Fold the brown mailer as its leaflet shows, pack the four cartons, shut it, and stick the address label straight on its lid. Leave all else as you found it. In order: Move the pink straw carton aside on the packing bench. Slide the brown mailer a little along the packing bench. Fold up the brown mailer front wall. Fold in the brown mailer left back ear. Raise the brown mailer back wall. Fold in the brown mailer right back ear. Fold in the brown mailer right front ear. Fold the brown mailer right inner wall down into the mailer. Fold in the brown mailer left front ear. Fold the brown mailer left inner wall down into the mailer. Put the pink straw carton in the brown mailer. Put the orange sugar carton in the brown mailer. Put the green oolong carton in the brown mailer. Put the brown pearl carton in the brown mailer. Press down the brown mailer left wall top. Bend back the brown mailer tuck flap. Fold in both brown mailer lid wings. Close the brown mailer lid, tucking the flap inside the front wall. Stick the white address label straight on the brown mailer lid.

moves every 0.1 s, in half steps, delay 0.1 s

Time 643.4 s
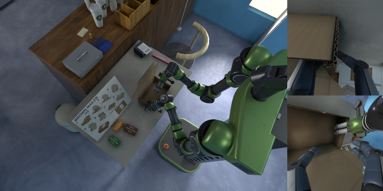C567 R541807396458579456478444420087t500447646i512552647m488552647e634790377 L523838372461587531439502420003t500508642i512488645m488489645e582790286

hold
Lt500479488i500516493m500520490
Lt500478487i500517492m500521489
Lt500477486i500519492m500522489
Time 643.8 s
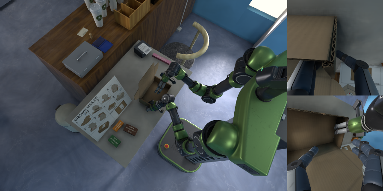C567 R543806396457579456479444420087t500447646i512552647m488552647e634790377 L525838372461587531439501420003t500508642i512487645m488489645e583790286

hold
R503498497 Lm500523488
hold
hold
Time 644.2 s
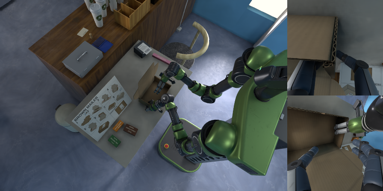C567 R542806396457579456478444420087t500447646i512552647m488552647e634790377 L525838372461587531439501420003t500508642i512488645m488489645e583790286

hold
R476502475493494502500t500499500i500501500m500501500 L501500498
R451504452484490504500
R431506434480486505500
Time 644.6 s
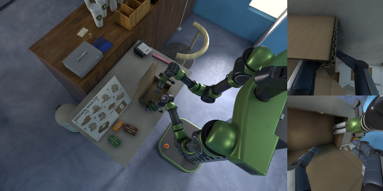C567 R540806394457578454480442421088t500447646i512552647m488552647e634790377 L525838372461587531439501420003t500508642i512487645m488489645e583790286

R426506429478484505500m500501500
R426506429478484505500
R426508429476484504500t500498500i500502500m500502500
R425510430476482504500
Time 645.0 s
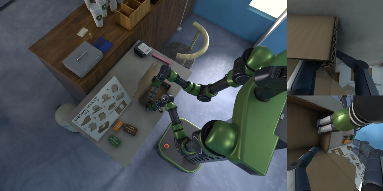C567 R527808382461570440489432428089t500446646i512552647m488553647e625788379 L525838372461587531439501420003t500508642i512487645m488489645e583790286

R428512435478484505500
R450510454484488504500
hold
hold
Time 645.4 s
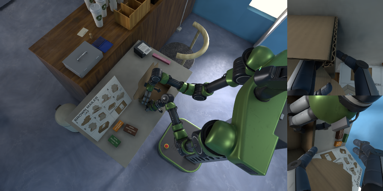C567 R516810372465561429496423436092t500445646i512554647m488554647e616785380 L525838372461587531439501420003t500508642i512487645m488489645e583790286

hold
hold
R500514500498500499500 Lt500482491i500515494m500519491
R500526500494498498500 Lt500485493i500512495m500516492
R500532500 Lt500488494i500510496m500514493
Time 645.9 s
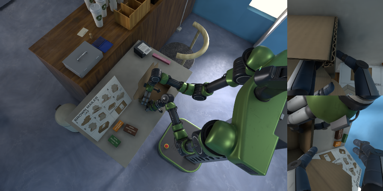C567 R516810372465561429497423436092t500445646i512554647m488554647e616785380 L525838372461587531439501420003t500508642i512487645m488489645e583790286

R500528500 Lt500489495i500508497m500513494
R502530499 Lt500490497i500507498m500512495
R503530497t500492499 Lt500491497m500511495
R503528495t500487499 Li500506498
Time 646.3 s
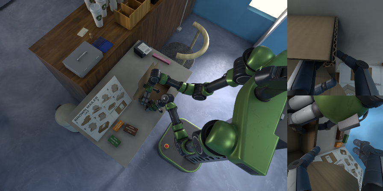C567 R516814372466559427497422438083t500454646i512554647m488554647e616785380 L525838372461587531439501420004t500509642i512487645m488489645e583790286

Rt500482499 Lt500491496m500510496
Rt500478499 Li500506498
Rt500475498 Lm500509496
Rt500472497 Lt500492497
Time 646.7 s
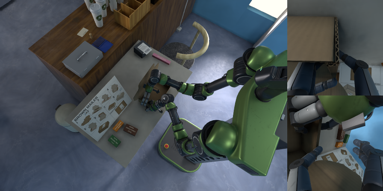C567 R515815372465560428498423437078t500459646i512554647m488554647e616785380 L525838371461587531440501420005t500509643i512487646m488489645e582790286

Rt500469496 Li500506498
Rt500467495
Rt500465494
Rt500463493
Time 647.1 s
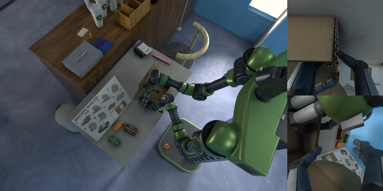C567 R515815372465560428498423437080t500456646i512554647m488554647e616785380 L525838371461587531440501420005t500509643i512487646m488489645e582790286

Rt500461493
Rt500461492
Rt500461491
Rt500461490
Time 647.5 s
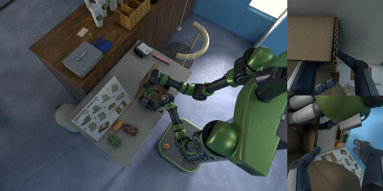C567 R516814372465560428498423437083t500453646i512554647m488554647e616785380 L525838372461586531439501420005t500509643i512486646m488488645e582790286

Rt500460489
Rt500459489 L500500500
R503518497496500499500t500460489
R503492497498500499500
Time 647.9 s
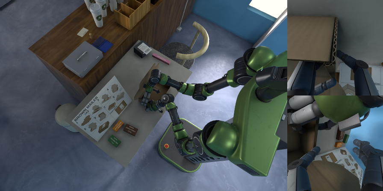C567 R516814372465560428497423437084t500452646i512554647m488554647e615785380 L525838372461586531439501420005t500509643i512486646m488488645e582790286

R510470503502502499500 Lt500495498i500504498m500507497
R526460519509506498500t500466490 Lt500499500i500501500m500501500
R546462543515510498500t500495499i500499500m500499500 Lt500502501i500499500m500500499
R565468559519514499500t500525506i500496500m500495500 Lt500504500i500498500m500499500
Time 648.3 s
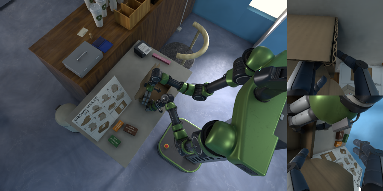C567 R518809373464563431495425434118t500419638i512554647m488554647e616786380 L525838372461587531439501420006t500509643i512485646m488487646e582791286

R577480570521514497500t500518507i500499500m500499500 L502498499t500504500i500497500m500497500
R581490577524514496500t500512503 Lt500508500i500494500m500494500
R578496579524512494500t500506501i500497500m500497500 L505482497t500510501i500494500m500491500
R578500581524510494500t500508500 L512444493t500509502m500494501
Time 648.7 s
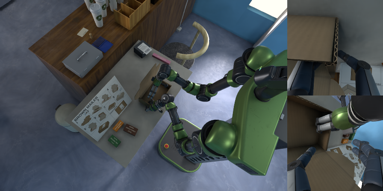C567 R530806386460572443488434426094t500441646i512552647m488552647e624788379 L525838372461587531439501420016t500515643i512481646m488483645e583790286

R576502587525510492500t500510500i500490500m500490500 L517410484t500509502i500494501m500494501
R572504594523510490500t500511500i500488500m500488500 L512396472502496499500t500513501i500489500m500489501
R568506601522510487500t500512500i500488500m500488500 L491408454505490497500t500508500i500493500m500493500
R565508606521510485500t500512500i500495500m500495500 L458436433507482496500t500513500i500487500m500487500
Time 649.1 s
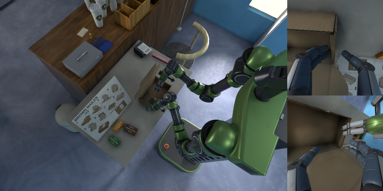C567 R543806402461581456481446418072t500453646i512542647m488542647e631789379 L527823369461587531440502420038t500528645i512473647m488473646e583790284

R562508610519510482500t500505500i500495500m500495500 L430462413509476496500t500510500i500490500m500490500
R561508612519510482500t500505500 L416478397510470494500
R559508613520510480500 L416482389512468495500t500504500
R556508614520508480500t500502500 L421480384514468495500i500498500m500498500
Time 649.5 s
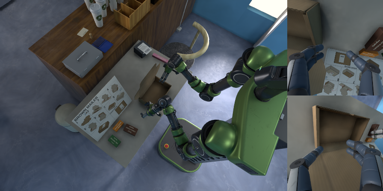C567 R554808421466588467471457414058t500461646i512536647m488536647e632789381 L515816354460586531452509412059t500539645i512462646m488463646e585791280

R550508617520508480500t500504499i500496499m500497499 L431480380513468497500
R540506620520510480500t500501500i500499500m500499500 L438478376513468499500
R527504623520510480500t500501500 L445476372513468499500
R511504623520510480500 L454472368514466502500
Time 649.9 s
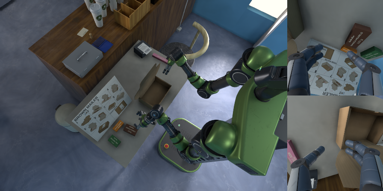C567 R562810442476595479462471412053t500464645i512534646m488534646e629788386 L503813333456585530470517406061t500540645i512461646m488461646e589790275

R496502623518510480500 L463472366514466504500
R486500624518510480500 L472470364514466504500
R479498625518510480500 L482468365513466506500
R481498627518508480500 L490464365513466507500
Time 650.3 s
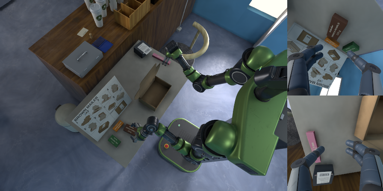C567 R562810464486599489454484412053t500464645i512535647m488535647e621784396 L496808310450582528488526404061t500540645i512461646m488461646e596790274

R485504620516508479500 L501462364513466507500
R489520605513508483500 L507460363512464509500
R492548578510506486500 L511464381510468509500
R494582546 L510476424
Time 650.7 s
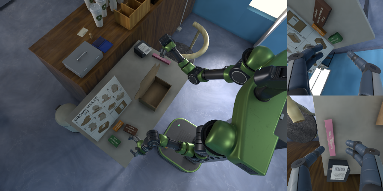C567 R560812484498600498449497414053t500464645i512535647m488535647e611776408 L495801287441577524506534406061t500540645i512461646m488461646e604788276

R497592520505502497500 L505488464501490502500
R499568504
hold
hold
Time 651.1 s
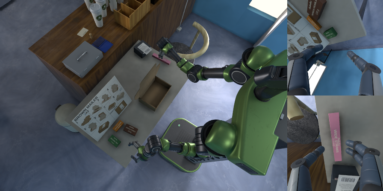C567 R559825489500600500448500415053t500464645i512535647m488535647e609774411 L496799280438576521512535407061t500540645i512461646m488461646e606788279

hold
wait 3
R501498498 L502500499
L503500497
hold
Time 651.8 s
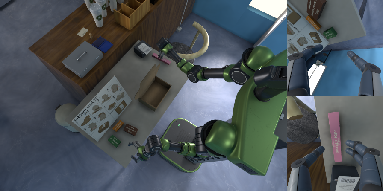C567 R559826489500600500448500415053t500464645i512535647m488535647e609774411 L496799280438576520512535407061t500540645i512461646m488461646e606788279

hold
hold
R497540497
R493576496500498500500
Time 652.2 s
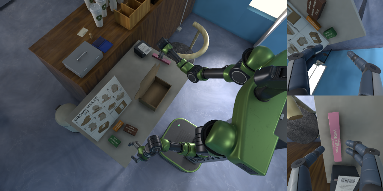C567 R559826489500600500448500415053t500464645i512535647m488535647e609774411 L496799280438576521512535407061t500540645i512461646m488461646e606788279

R493586496
R494564498
R498534499
hold
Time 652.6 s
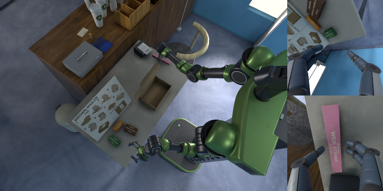C567 R558839488500600500449500414053t500464645i512535647m488535647e608773411 L496799280438576520512535407061t500540645i512461646m488461646e606788279

hold
Rt500504500i500496500m500496500
Rt500505500i500495500m500495500
Rt500505500i500495500m500495500
Rt500505500i500495500m500495500
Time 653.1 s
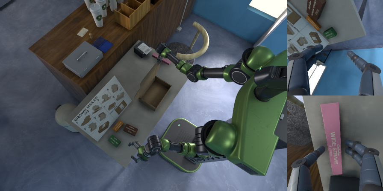C567 R558840488500600500449500414048t500467646i512533647m488532647e608773411 L496799280438576520512535407061t500540645i512461646m488461646e606788279

Rt500505500i500495500m500495500
Rt500505500i500494500m500495500
Rt500505500i500494500m500495500
Rt500505500i500495500m500495500
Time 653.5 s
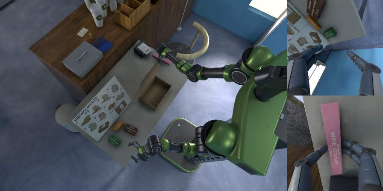C567 R558840488500600500449500414037t500472646i512527647m488527647e608773411 L496799280438576520512535407061t500540645i512461646m488461646e606788279

Rt500505500i500494500m500495500
Rt500505500i500494500m500495500
Rt500501500i500498500m500495500
Rt500502499i500498499m500499499
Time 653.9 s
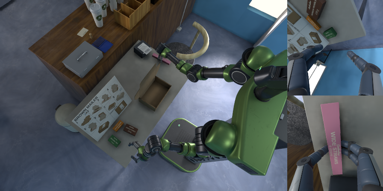C567 R558840488500600500449500414027t500477646i512521647m488522647e608773411 L496799280438576520512535407061t500540645i512461646m488461646e606788279

Rt500506498i500496498m500497499
Rt500510497i500493498m500495498
Ri500493498m500494498
Rm500493498
Ri500492498
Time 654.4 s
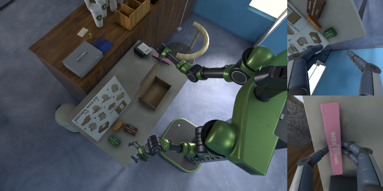C567 R558840488500600500449500414025t500478645i512521647m488521646e608773411 L496799280438576520512535407061t500540645i512461646m488461646e606788279

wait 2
R501454498
R501408498
R503374497
R508372492500498500500
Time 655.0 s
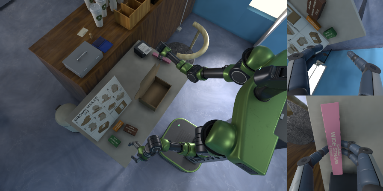C567 R558834488500600500449500414025t500478645i512521647m488521646e608774411 L496799280438576520512535407061t500540645i512461646m488461646e606788279

R520388480500490500500
R532410465500482500500
R553442442498470499500
R570466423498460499500
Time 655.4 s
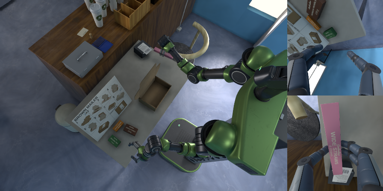C567 R560814486500600501453500412025t500478645i512521647m488521646e611776409 L496799280438576520512535407061t500540645i512461646m488461646e606788279

R580486408501454498500
R579494397500450500500
R571498389500448500500
R558498385500446500500
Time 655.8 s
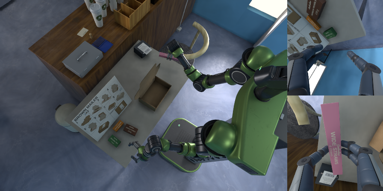C567 R572810471500600501476501403025t500478645i512521647m488521646e624785395 L496799280438576520512535407061t500540645i512461646m488461646e606788279

R533500383500448500500
R506498386498448499500
R474500388498448499500
R448500391498448499500
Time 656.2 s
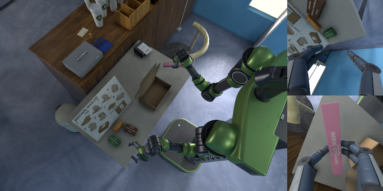C567 R579810451500600501508501400025t500478645i512521647m488521646e638790380 L496799280438576520512535407061t500540645i512461646m488461646e606788279

R429500392500448500500
R421498394500448500500
R419498393498448499500
R419498393498448501500
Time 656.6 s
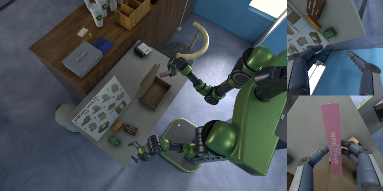C567 R568810433500600501539501408025t500478645i512521647m488521646e642790375 L496799280438576520512535407061t500540645i512461646m488461646e606788279

R417498393498448501500
R417500393499448502500
R417500393498448501500
R422504396498450501500
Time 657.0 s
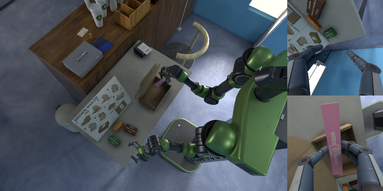C567 R554810415500600501565500424025t500478645i512521647m488521646e639790375 L496799280438576520512535407061t500540645i512461646m488461646e606788279

R435526417498460501500
R456550441499472502500
R476546467499484502500
R491528485
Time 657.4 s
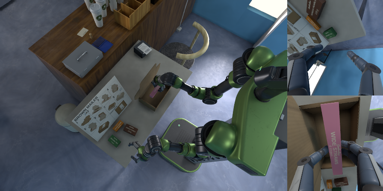C567 R542814399500600500582500443025t500478645i512521647m488521646e635790374 L496799280438576521512535407061t500540645i512461646m488461646e606788279

hold
hold
R502498501
hold
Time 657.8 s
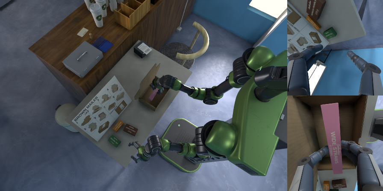C567 R541817398500600500584500446025t500478645i512521647m488521646e636790374 L496799280438576521512535407061t500540645i512461646m488461646e606788279

hold
R502498501
hold
R501498502
hold
R502498501
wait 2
R502526499
R502554499500502500500
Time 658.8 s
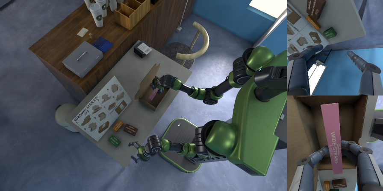C567 R541817398500600500584500446025t500478645i512521647m488521646e636790374 L496799280438576521512535407061t500540645i512461646m488461646e606788279

R504576499
R504580501500502500500
R504574501500502500500
R504566501
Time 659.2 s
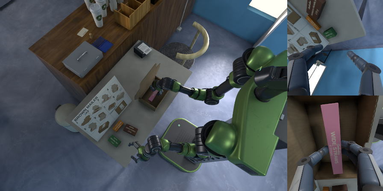C567 R541828398500600500583500445025t500478645i512521647m488521646e639790373 L496799280438576521512535407061t500540645i512461646m488461646e606788279

R504550499
R502536499t500506498i500494498m500495498
R502520499t500502500i500498500m500498500
Rt500499500i500501500m500501500
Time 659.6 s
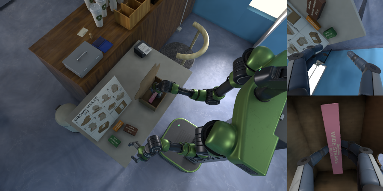C567 R541838398500600500583500444025t500478645i512521647m488521646e640790373 L496799280438576521512535407061t500540645i512461646m488461646e606788279

Rt500498500i500502500m500502500
Rt500497500i500504500m500504500
Rt500496500i500504500m500504500
hold
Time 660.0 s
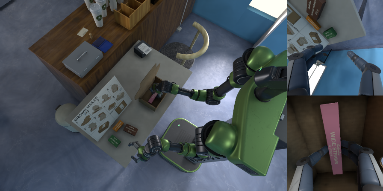C567 R541839398500600500583500444029t500476646i512523647m488523646e640790373 L496799280438576521512535407061t500540645i512461646m488461646e606788279

Ri500503500
hold
Ri500501500
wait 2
R500452500
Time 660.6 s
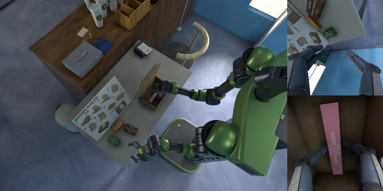C567 R541839398500600500583500444036t500473646i512527647m488526647e640790373 L496799280438576521512535407061t500540645i512461646m488461646e606788279

R502406501
R500370500
R503366497498502499500t500496500i500504500m500504500
R503374480493508502500t500488500i500512500m500513500
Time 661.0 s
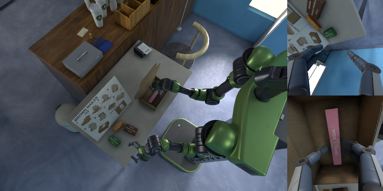C567 R541827398500600500583500444036t500473646i512527647m488526647e639790373 L496799280438576521512535407061t500540645i512461646m488461646e606788279

R504388460486514507500t500480500i500520500m500520500
R504410437473528516500t500475500i500525500m500526500
R505432427461540521500t500473500i500527500m500528500
R504450429450550524500t500480499i500520499
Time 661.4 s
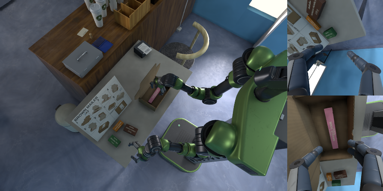C567 R541807392495600493578499438072t500454646i512544647m488544647e634790374 L496799280438576521512535407061t500540645i512461646m488461646e606788279

R502462436446554523500
R498470446444556522500
R496478451443556520500
R495482457443556520500
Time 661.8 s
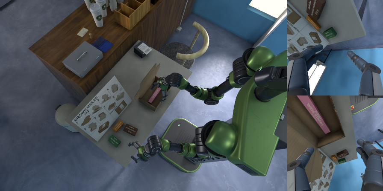C567 R541799380475592469557487419111t500435645i512563647m488564647e638790373 L496799280438576521512535407061t500540645i512461646m488461646e606788279

R494486461443556518500
R491488464443556518500
R490492466442558516500
R488494468443558514500
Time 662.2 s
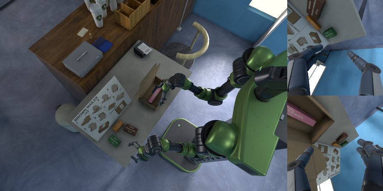C567 R539797373452574453530463412112t500435645i512564647m488564647e645791372 L496799280438576521512535407061t500540645i512461646m488461646e606788279

R487496470443558512500
R486498474444558510500
R484500473442558509500
R482502475442560507500
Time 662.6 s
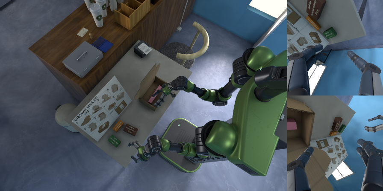C567 R536795367430553452505436423112t500435645i512564647m488564647e653790371 L496799280438576521512535407061t500540645i512461646m488461646e606788279

R481504476443560505500
R481504478443560504500
R481506478442558501500
R478506480442558499500
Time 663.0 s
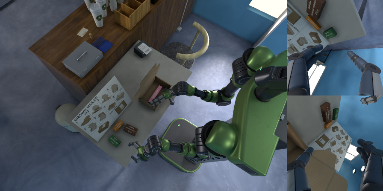C567 R532796364413535465485414451112t500435645i512564647m488564647e658790372 L496799280438576521512535407061t500540645i512461646m488461646e606788279

R477508479443560497500
R474508481443560497500
R474508483443560495500
R473508485444560493500
